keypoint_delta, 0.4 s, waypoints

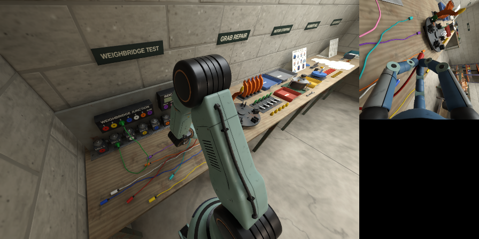R 147 570 517, 62 46 64, 78 -43 -45, 2, tips 0 -10 146, 6 3 146, -8 7 147. Base. Camera 1567, 0 69 72, 100 0 0

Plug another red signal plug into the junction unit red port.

R451447429488501507482505514t500504498i497498498m505495497 B500500500
